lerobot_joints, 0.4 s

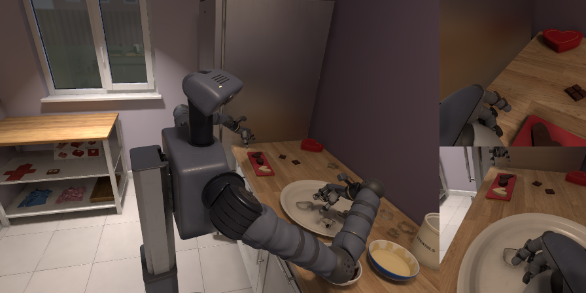R joints 53 20 -39 76 89 -90 -17, 531 -45 107, -47 22 -85, 41 91 1, 41, tips 15 8 124, 15 85 126, 6 44 74, -10 40 66, -21 39 59. L joints 68 85 -87 74 113 -24 22, 552 604 72, 33 -42 -85, -80 -60 -1, 60, tips 15 4 124, 15 -98 125, 7 -44 74, -10 -41 66, -21 -39 60. Torso joints 768. Base. Camera -139 -650 764, 32 83 -45, 94 -35 2
{"right_j1.pos": 53.4, "right_j2.pos": 20.4, "right_j3.pos": -38.6, "right_j4.pos": 75.9, "right_j5.pos": 88.6, "right_j6.pos": -89.6, "right_j7.pos": -16.5, "right_grip.pos": 43, "right_thumb_x.pos": 15.2, "right_thumb_y.pos": 8.3, "right_thumb_z.pos": 124.3, "right_index_x.pos": 15.0, "right_index_y.pos": 84.9, "right_index_z.pos": 125.7, "right_middle_x.pos": 6.1, "right_middle_y.pos": 43.6, "right_middle_z.pos": 74.2, "right_ring_x.pos": -9.8, "right_ring_y.pos": 39.7, "right_ring_z.pos": 65.9, "right_little_x.pos": -21.1, "right_little_y.pos": 38.8, "right_little_z.pos": 59.2, "left_j1.pos": 67.8, "left_j2.pos": 85.3, "left_j3.pos": -87.4, "left_j4.pos": 73.9, "left_j5.pos": 112.6, "left_j6.pos": -24.3, "left_j7.pos": 21.6, "left_grip.pos": 62, "left_thumb_x.pos": 15.0, "left_thumb_y.pos": 4.1, "left_thumb_z.pos": 124.5, "left_index_x.pos": 14.9, "left_index_y.pos": -98.0, "left_index_z.pos": 125.2, "left_middle_x.pos": 6.6, "left_middle_y.pos": -43.5, "left_middle_z.pos": 73.8, "left_ring_x.pos": -9.6, "left_ring_y.pos": -40.6, "left_ring_z.pos": 66.2, "left_little_x.pos": -21.4, "left_little_y.pos": -38.7, "left_little_z.pos": 59.6, "t1.pos": 768.1, "forward.pos": 0.0, "left.pos": 0.0, "turn_left.pos": 0.0}

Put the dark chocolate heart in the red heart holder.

{"right_j1.pos": 52.2, "right_j2.pos": 25.1, "right_j3.pos": -34.7, "right_j4.pos": 89.5, "right_j5.pos": 90.1, "right_j6.pos": -89.2, "right_j7.pos": -11.2, "right_grip.pos": 43, "right_thumb_x.pos": 15.4, "right_thumb_y.pos": 8.4, "right_thumb_z.pos": 124.3, "right_index_x.pos": 15.5, "right_index_y.pos": 84.4, "right_index_z.pos": 125.8, "right_middle_x.pos": 6.2, "right_middle_y.pos": 43.8, "right_middle_z.pos": 73.9, "right_ring_x.pos": -9.9, "right_ring_y.pos": 39.8, "right_ring_z.pos": 65.3, "right_little_x.pos": -20.8, "right_little_y.pos": 38.6, "right_little_z.pos": 59.2, "left_j1.pos": 69.4, "left_j2.pos": 94.0, "left_j3.pos": -85.0, "left_j4.pos": 88.1, "left_j5.pos": 94.9, "left_j6.pos": -21.0, "left_j7.pos": 37.7, "left_grip.pos": 62, "left_thumb_x.pos": 14.9, "left_thumb_y.pos": 4.9, "left_thumb_z.pos": 124.5, "left_index_x.pos": 14.9, "left_index_y.pos": -98.0, "left_index_z.pos": 125.1, "left_middle_x.pos": 6.6, "left_middle_y.pos": -43.1, "left_middle_z.pos": 73.5, "left_ring_x.pos": -9.6, "left_ring_y.pos": -40.7, "left_ring_z.pos": 66.2, "left_little_x.pos": -21.4, "left_little_y.pos": -39.2, "left_little_z.pos": 59.4, "t1.pos": 768.1, "forward.pos": 0.0, "left.pos": 0.0, "turn_left.pos": 0.0}
